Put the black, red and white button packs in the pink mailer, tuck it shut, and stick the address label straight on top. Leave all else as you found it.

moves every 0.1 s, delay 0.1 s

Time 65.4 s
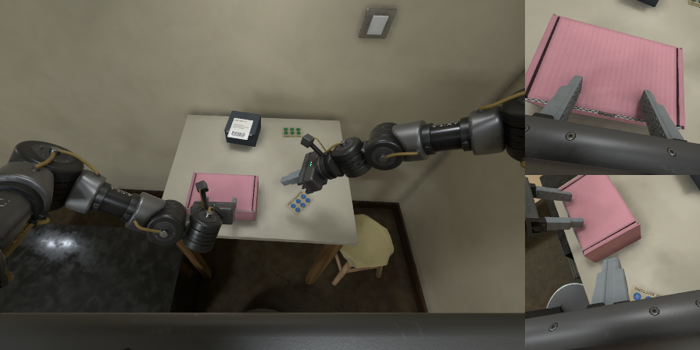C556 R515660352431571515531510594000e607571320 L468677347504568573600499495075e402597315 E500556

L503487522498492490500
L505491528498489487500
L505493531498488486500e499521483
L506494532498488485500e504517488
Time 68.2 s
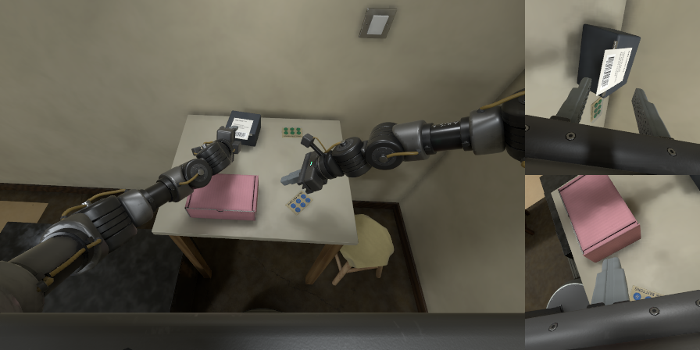C556 R515660352431571515531510594000e607571320 L476671406518551584511414549054e420621301 E500556

L504509516
L505512520
L505510517
L503506511500499500500
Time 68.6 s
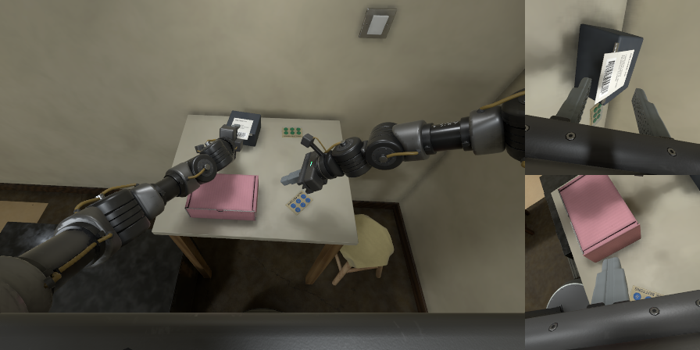C556 R515660352431571515531510594000e607571320 L478675412518550584511414549054e429619305 E500556

L500503506
hold
hold
L500500499500500500460
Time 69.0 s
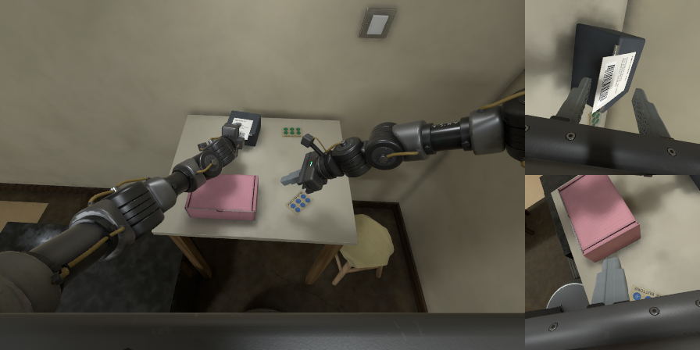C556 R515660352431571515531510594000e607571320 L478677416518550585510414549054e434617307 E500556

L500500500500500500460
L500500500500500500460
hold
L500500499500500500461
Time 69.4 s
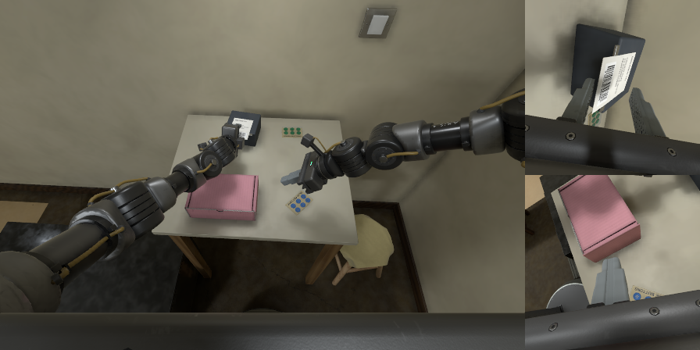C556 R515660352431571515531510594000e607571320 L478677416518550585510414549039e434617307 E500556

hold
hold
hold
L500499501
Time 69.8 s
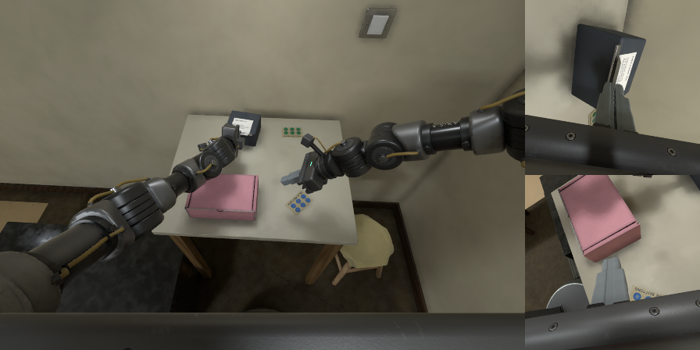C556 R515660352431571515531510594000e607571320 L478677415518551584510414549000e434618307 E500556

hold
hold
L500495500
L500489498
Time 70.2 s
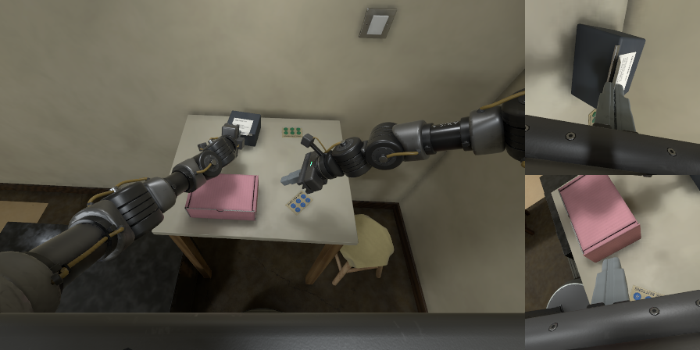C556 R515660352431571515531510594000e607571320 L478677415518551584510414549000e434617307 E500556

L499481495e479500499
R499500500 L498474492
R496501500 L497472487
R493502501501499499500 L497475480501499500500
